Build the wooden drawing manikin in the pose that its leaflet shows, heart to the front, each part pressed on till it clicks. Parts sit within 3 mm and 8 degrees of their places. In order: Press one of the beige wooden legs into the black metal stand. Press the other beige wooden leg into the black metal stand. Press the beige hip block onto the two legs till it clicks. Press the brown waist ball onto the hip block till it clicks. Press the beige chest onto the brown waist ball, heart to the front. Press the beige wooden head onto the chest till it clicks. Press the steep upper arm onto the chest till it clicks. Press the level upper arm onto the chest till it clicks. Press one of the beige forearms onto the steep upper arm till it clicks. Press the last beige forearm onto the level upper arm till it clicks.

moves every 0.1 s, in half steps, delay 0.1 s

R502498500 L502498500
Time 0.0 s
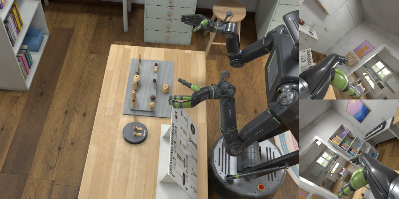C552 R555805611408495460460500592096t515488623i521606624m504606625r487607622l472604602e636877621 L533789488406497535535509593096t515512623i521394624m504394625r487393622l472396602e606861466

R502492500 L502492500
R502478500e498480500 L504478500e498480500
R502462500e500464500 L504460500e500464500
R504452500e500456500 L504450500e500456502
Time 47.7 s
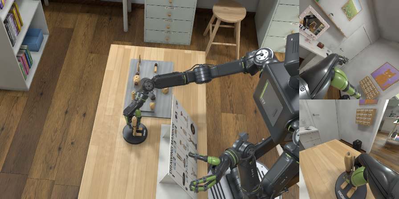C552 R488877497518581445408494462003t518534624i516559625m507545563r490543556l478541551e574841556 L542777390400497502502509600096t515512623i521394624m504394625r487393622l472396602e618849394

R503494503
R503492503i505473487
R501490504t502527489i505476489
Rt502530487i505473487
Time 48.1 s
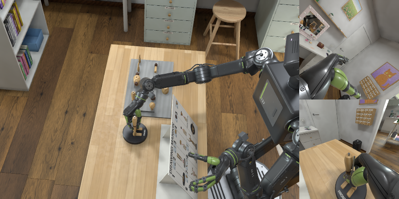C552 R489877497518581445408495462003t517534624i516559625m507545563r490543556l478541551e574841557 L541777390400497502502509600096t515512623i521394624m504394625r487393622l472396602e618849394

R503490503500500500500
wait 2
Rt502522491i503479491
R501492502t501508498i501493498
Rt500499500i500501500
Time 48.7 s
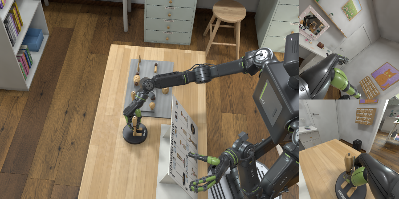C552 R489877497518582445408495462003t517534624i516560625m507545563r490543556l478541551e574841557 L541777390400497502502509600096t515512623i521394624m504394625r487393622l472396602e618849394

R502490506t500497500i501503500
R497472518t500496500i500505500
R493452531500502500500t499485500i500515500m500499505r500498503l500500503
R489430545497506499500t498487500i499513500m500499506r500497504l500499503
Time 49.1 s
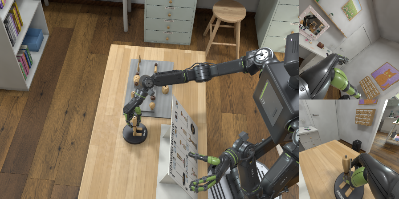C552 R488872500517582445407495463010t517530624i516564625m507545563r490543556l478541551e574840558 L542777390400497502502509600096t515512623i521394624m504394625r487393622l472396602e618849394

R489414558495512497500t498491500i499508500m500500506r500498507l501498506
R492412569493518498500t499498500m500500506l500499503
R497416578493520498500m500500505r500499503l500500502
R503428585491520497500r500500502l500500502
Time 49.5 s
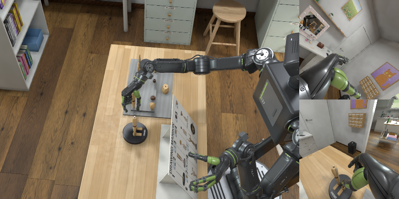C552 R485855513512579440404495473027t515518625i515575625m507544572r490540563l478540556e573836566 L542777390400497502502509600096t515512623i521394624m504394625r487393622l472396602e618849394

R508440592491522497500r500500502
R509476598490524495500m500500501r500500502
R510514600491524497500l501500501
R510548593491522497500r500500501e541522546
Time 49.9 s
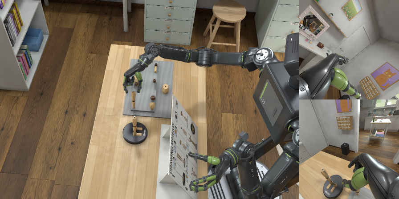C552 R485846533504575433401496491026t515518625i515575625m507544574r490540565l478540558e578834579 L542777390400497502502509600096t515512623i521394624m504394625r487393622l472396602e618849394

R510570579491520497500l500500501
R507582556493516498500
R506586532495514497500
R502572508
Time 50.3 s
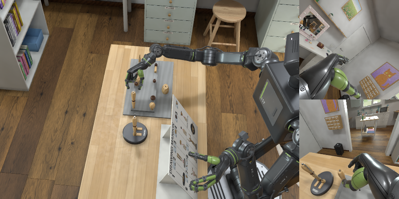C552 R486862549495570429400498505026t515519625i515575625m507544574r490540566l478540559e587840587 L542777391400497502502510600096t515512623i521394624m504394625r487393622l472396602e618849394

R502554493
R501526491
R503508497
R504498499
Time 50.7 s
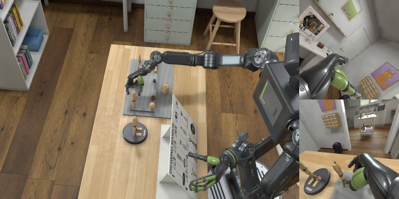C552 R486872548494570429400499507026t515519625i515575625m507544574r490540566l478540559e589845584 L541777390400497502502509600096t515512623i521394624m504394625r487393622l472396602e618849394

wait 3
R501496497
hold
hold
R503498497
hold
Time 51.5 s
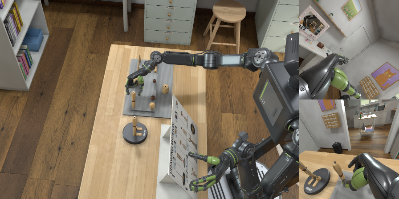C552 R486872548494570429400499507026t515519625i515575625m507544574r490540566l478540559e589845584 L541777390400497502502509600096t515512623i521394624m504394625r487393622l472396602e618849394

hold
R501514483t500505500i500496500
R500532466
R500536460t500505500i500496500
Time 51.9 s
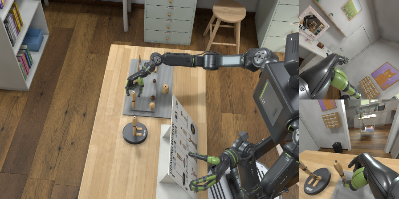C552 R486875546494570429400499507023t515521625i515573625m507544574r490540566l478540559e589846583 L542777391400497502502509600096t515512623i521394624m504394625r487393622l472396602e618849394

R500528466500500500500t500505500i500496500
R502516480i500496500
Rt500504499i500496499
Rt500513497i501487497m500500498r500500498l501500499
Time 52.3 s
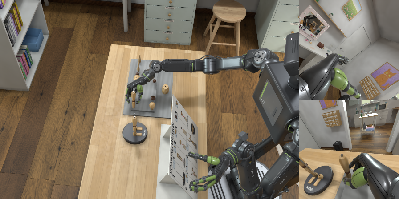C552 R486880540495570429400499507015t516526625i515569625m507544574r490540566l478540559e588849579 L541777390400497502502509600096t515512623i521394624m504394625r487393622l472396602e618849394

Rt500505499i501495499m499500500r500500499l501500500
Rt501512496i502489497m500500498r500501498l501500498
Rt499493502i499506502m500500501r500500501l500499501
Rt500498501i499502501
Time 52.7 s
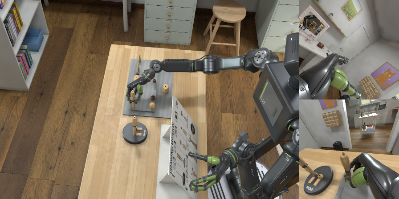C552 R486880540495570429400499507004t516534623i517562624m506544573r490540564l479540558e588849579 L542777390400497502502509600096t515512623i521394624m504394625r487393622l472396602e618849394

Rt500502500i500497500m500500498r500500499l500500499
Rt501508498i501492498r500500497l501500497
R502498499t500508498m500500497
Rt500505499i500496499m500500497r500500497l501500497
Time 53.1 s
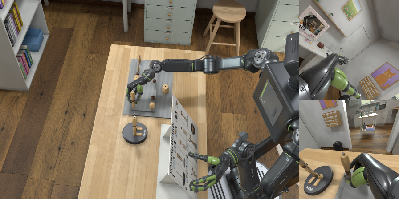C552 R486880540495570429400499507005t516533623i516562624m507544571r490540563l479539557e588849579 L542777390400497502502509600096t515512623i521394624m504394625r487393622l472396602e618849394

Rm500500497r500500497
Ri500496499m500500497r500500497l500500498
Rt500505499i501495499m500500497r500500497l500501498
Rt500506499i501494499m500500497
Rm500500497r499501498l500501498
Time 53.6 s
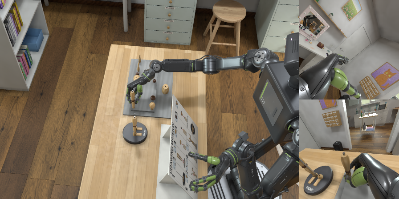C552 R485880540495570429400499507005t516533624i516562625m507544567r491540560l479539554e588849579 L542777390400497502502509600096t515512623i521394624m504394625r487393622l472396602e618849394

R504498499t500507498i500493498
R506486498t500508498i501493498m500501498l500501499
R504464499r500501499l500501499
R503450489
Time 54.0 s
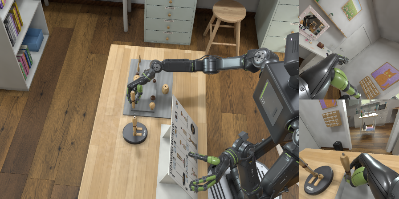C552 R486880540495570429400499507004t515534624i515561625m507544564r490541558l479541552e588849580 L541777390400497502502509600096t515512623i521394624m504394625r487393622l472396602e618849394

R507452469501500502500
R511466446501500504500r500501499
R513482429502500506500
R514494418502500506500
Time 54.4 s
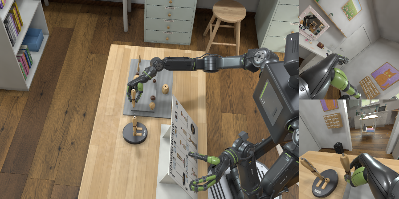C552 R487871534493570429400498507004t515534624i516562625m507545563r490541557l478541551e588848581 L542777390400497502502509600096t515512623i521394624m504394625r487393622l472396602e618849394

R514498418502500506500
R513498427e495510476
R513498440
R508496460
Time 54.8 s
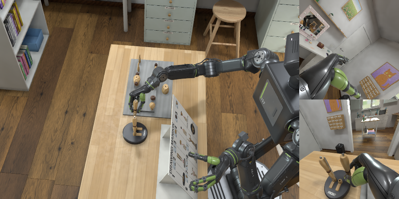C552 R489871517491571430400494507004t515534624i516562625m507545563r490542556l478541551e588851576 L541777390400497502502509600096t515512623i521394624m504394625r487393622l472396602e618849394

hold
R503498497
R503498501
hold
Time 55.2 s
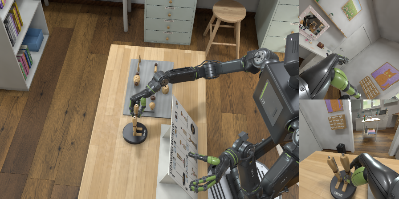C552 R490870511491571430400494507004t515534624i516562625m507545563r490542556l478541551e588852574 L542777390400497502502509600096t515512623i521394624m504394625r487393622l472396602e618849394

hold
hold
R503498501503502501500
R503498503
R503498501500500500500
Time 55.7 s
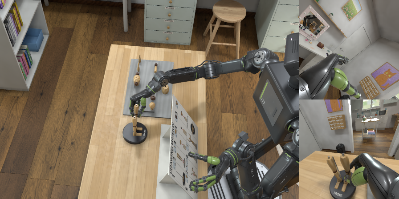C552 R490871511490571431400494508004t515534624i516562625m507545563r490542556l478541551e588852574 L542777390400497502502509600096t515512623i521394624m504394625r487393622l472396602e618849394

hold
hold
R500500487499500498500t502507498r500501499
R501504475499500496500
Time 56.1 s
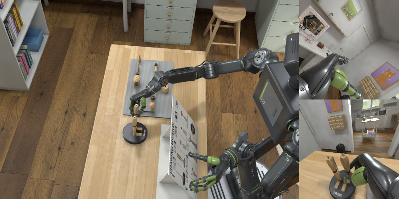C552 R490871511491571431400494507004t515534624i516562625m507545563r490542556l478541551e588852574 L542777390400497502502509600096t515512623i521394624m504394625r487393622l472396602e618849394

R499506471497500497500
R499504475497500497500
R502500485
hold
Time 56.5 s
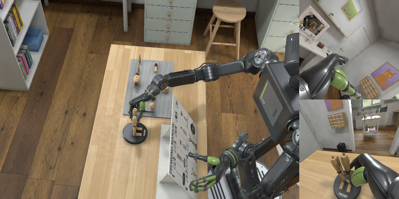C552 R490872506493570429400497507005t516534624i516562625m507545563r490543556l478541551e587852570 L541777390400497502502509600096t515512623i521394624m504394625r487393622l472396602e618849394

hold
hold
R501500502501502504500
R501502502502502508500
R502504499
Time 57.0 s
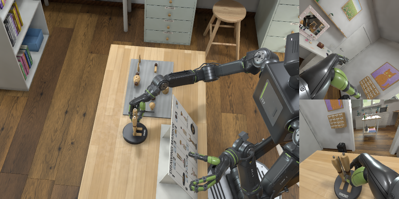C552 R490872506492570429400496508005t516534624i516562625m507545563r490543556l478541551e587853570 L542777390400497502502509600096t515512623i521394624m504394625r487393622l472396602e618849394

R503506501
R503508501
R503508501
hold
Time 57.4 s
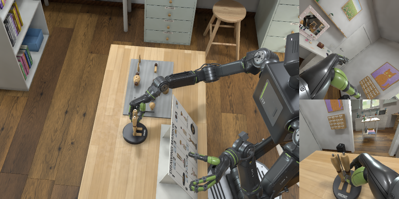C552 R489874506490571430401494508005t516534624i516562625m507545563r490543556l478541551e588854569 L542777390400497502502509600096t515512623i521394624m504394625r487393622l472396602e618849394

hold
hold
Rt501515495i502486495m500500501r500500501l500500501
R502498499t502525490i504476490
R502500499t503529487i505472487
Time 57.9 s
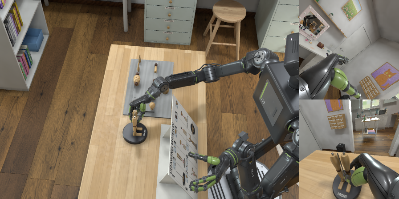C552 R489875506490571430401494508004t516535624i516561625m507545563r490543556l478541552e588854569 L542777390400497502502509600096t515512623i521394624m504394625r487393622l472396602e618849394

R502504499
R504508499t502528487m500500499r499500499l500500499
R502510499t502527488
R503512501502500499500
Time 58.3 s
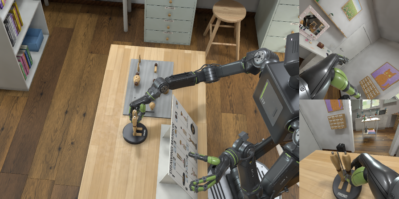C552 R490876505490570430401494508000t517543621i517552622m507545563r490543556l478541551e588854569 L542777390400497502502509600096t515512623i521394624m504394625r487393622l472396602e618849394

R501512504i504481491
R501514504t501520490r500501500
R502514506t501521490
R502512506t501522490i504480490
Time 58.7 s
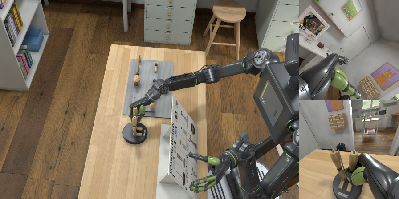C552 R489878504490571430401493508000t518543621i517552623m507545563r490543556l478541551e588855568 L542777390400497502501509600096t515512623i521394624m504394625r487393622l472396602e618849394

R502512506
R502514506i504479489
R502514508t500522489i504478489
R502514508
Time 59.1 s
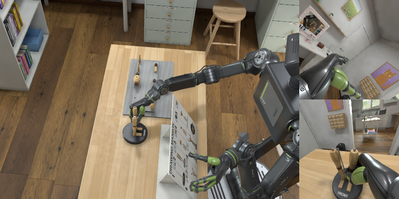C552 R489879504490571430401494508000t519544622i517552623m507545563r490543556l478541551e588855568 L542777390400497502502509600096t515512623i521394624m504394625r487393622l472396602e618849394

R502510506t500522489
R502508508t500523489i504477488
R502508508
R502510508
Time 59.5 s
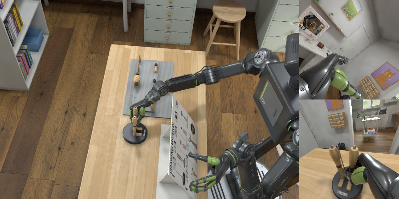C552 R490881504490571430401494508000t519544622i517552623m507545563r490543556l478541551e588855568 L542777390400497502502509600096t515512623i521394624m504394625r487393622l472396602e618849394

R502510506
hold
R500500508
R500496508
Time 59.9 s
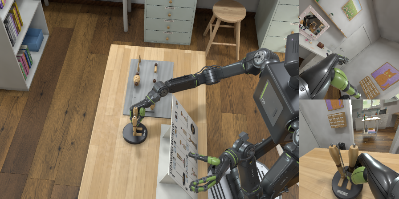C552 R490882504490571430401494508000t519544622i517552623m507545563r490543556l478541551e588856567 L542777390400497502502509600096t515512623i521394624m504394625r487393622l472396602e618849394

R500492508
hold
Rt501524488
hold
hold
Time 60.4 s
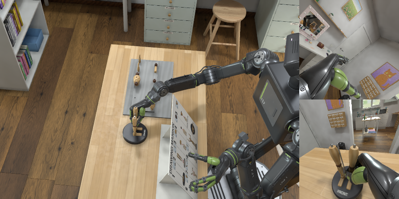C552 R490882504490571430400494508000t518544622i517552623m507545563r490543556l478541551e588856567 L542777390400497502502509600096t515512623i521394624m504394625r487393622l472396602e618849394

R503498501
R503498501500500500500
hold
hold
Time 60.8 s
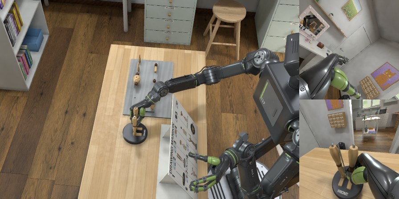C552 R490882504490571430400494508000t518544622i517553624m507545563r490543556l478541551e589856567 L542777390400497502502509600096t515512623i521394624m504394625r487393622l472396602e618849394

R501496504
R503498501
Rt501523488
Rt501522488i505478488
hold
Rt501517490i504483491
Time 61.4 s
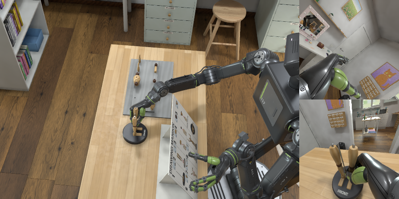C552 R490882504490571430400494508000t518544622i517553623m507545563r490543556l478541551e588856567 L542777390400497502502509600096t515512623i521394624m504394625r487393622l472396602e618849394

Rt500504497i501495498
Rt500496499i500505501
Rt500494500i499507502
Rt500493500i499508501
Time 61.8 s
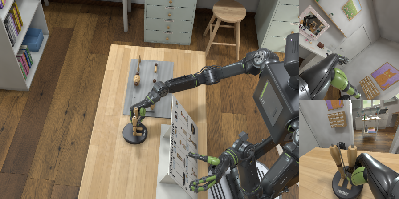C552 R490882504490571431400494508000t518542621i517554624m507545563r490543556l478541551e588856567 L542777390400497502502509600096t515512623i521394624m504394625r487393622l472396602e618849394

Rt498480502i498519501m500500503r500500503l500499501
Rt498480502i499519501m500500505r500498506l501498505
Rt498485502i499513501m500499504r500499503l501499504
Rm499500506r500498505
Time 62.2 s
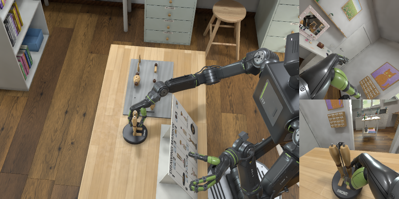C552 R490882504490571430400494508020t517524623i515573626m507545566r490542559l478540553e589856567 L542777390400497502502509600096t515512623i521394624m504394625r487393622l472396602e618849394

Rm499500506r500499504l500500502
Rt499500500i500499500m500500505r500499504
Rm500500502l500500502
Rm500500501r500500502
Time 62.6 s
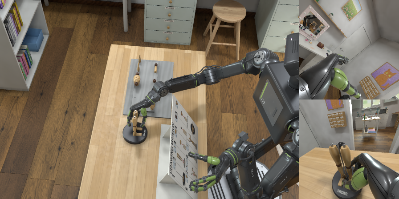C552 R490882504490571430400494508028t516517624i515577626m506544572r490541564l478540556e589856567 L542777390400497502502509600096t515512623i521394624m504394625r487393622l472396602e618849394

Rm500499501l501500502
hold
Ri500499499
R503494501i500498499l500499501
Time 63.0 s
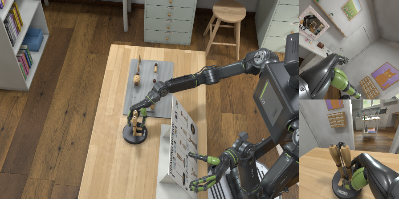C552 R490882504490571430400494508027t515518624i515577626m506543574r490541566l479540559e589856567 L542777390400497502502509600096t515512623i521394624m504394625r487393622l472396602e618849394

R500480515
R499464530
R499450538497500497500
R502446539493500492500
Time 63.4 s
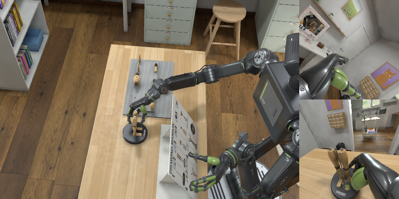C552 R489878507490571430400494508026t515518624i515575625m506543574r490541566l478539560e588854569 L542777390400497502502509600096t515512623i521394624m504394625r487393622l472396602e618849394

R502452535496500493500
R501464525
R502478512
hold
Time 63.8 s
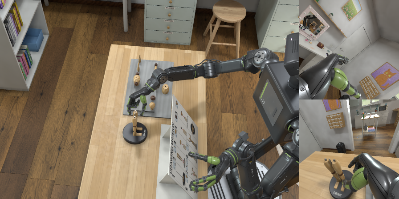C552 R489869514493570429400499508026t515518624i515575625m506543574r490541566l478539560e587851574 L542777390400497502502509600096t515512623i521394624m504394625r487393622l472396602e618849394

hold
R502498499
R503500497t500504500i500496500
R503512482499500498500
R501528464i500496500
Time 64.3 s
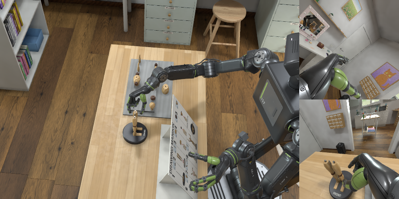C552 R489868514493570428400499508024t515520624i515573625m506543574r490541566l478539560e587850575 L542777390400497502502509600096t515512623i521394624m504394625r487393622l472396602e618849394

R500534460t500503500i500496500
R499532465t500503500i500496500
R502518479t500503500
Rt500503500i500498500
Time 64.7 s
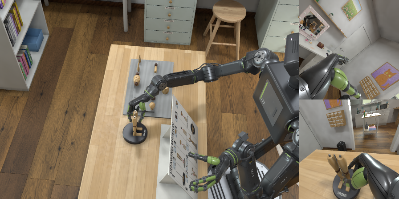C552 R489876506494569428400500508018t515523624i515569625m506543574r490541566l478539560e586853569 L541777390400497502502509600096t515512623i521394624m504394625r487393622l472396602e618849394

Rt500500501
R503498501t500504499i501494499m500500499r500500499l501501499
Rt500501500i500499500m500500501l501500500
Rt500503500i500498500r500499500
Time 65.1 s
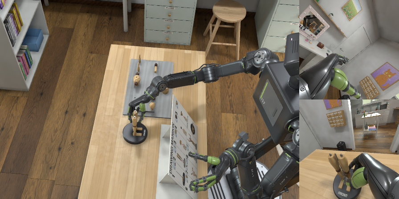C552 R489876506494570428400500508013t515526624i516565625m506543573r490541566l479539559e586853568 L542777390400497502502509600096t515512623i521394624m504394625r487393622l472396602e618849394

R502498499t500503501i500498501
Rt500504500i500496500
Rt500505500i500495500
Rt499505500i500495500r500501500
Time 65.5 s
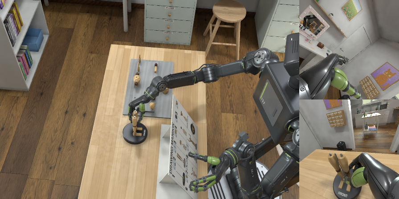C552 R489876506494570428400500508008t515530624i516563625m506543575r490540566l479539559e586853568 L542777390400497502502509600096t515512623i521394624m504394625r487393622l472396602e618849394

Ri500495500
Rt500503499i500497499m500500499
Rt501507497i501493497m500500497r500500497l500501498
Rt501509497i501492497l501500497
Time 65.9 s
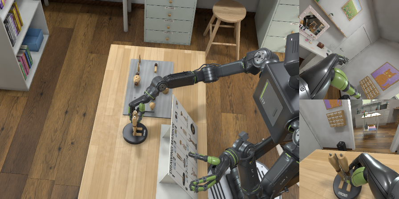C552 R489876506494569428400500508006t515531625i515560626m506543574r490540566l479539559e586853568 L542777390400497502502509600096t515512623i521394624m504394625r487393622l472396602e618849394

Rt501510497i501491497m500500497r500500497l501500497
Rt501509498m500500497r500500497l501500497
Rm500500497r500500497
Rm500500497r500500497l500500498
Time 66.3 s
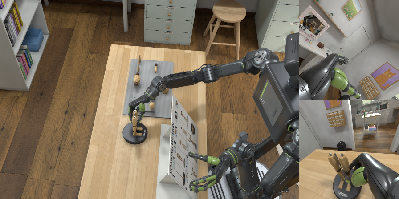C552 R489876506494570428400500508005t515532624i516560625m507543570r490540562l479539555e586853568 L542777390400497502502509600096t515512623i521394624m504394625r487393622l472396602e618849394

Rm500500497r500500497l500500498
hold
Rm500500497r500501497l500501498
hold
R502494499m500500497
R502492499501500504500
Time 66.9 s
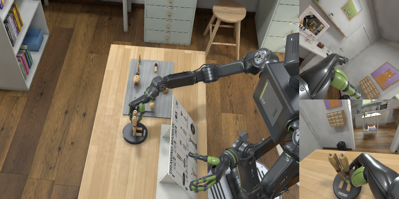C552 R489876506494570428400500508005t515532624i516560625m507544565r490541557l479540552e586853568 L542777390400497502502509600096t515512623i521394624m504394625r487393622l472396602e618849394

Rm500501498r499501499l500501499
hold
hold
Rt502515495i503485495m500500501r500501500l500500501
